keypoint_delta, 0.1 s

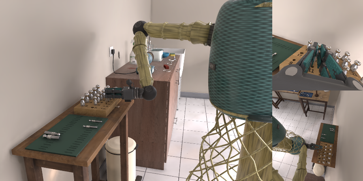R -157 404 1196, -99 4 10, 10 0 99, 10. Camera 510, 0 31 95, 100 0 0

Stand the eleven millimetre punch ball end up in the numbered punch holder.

R499507500501501510499501491
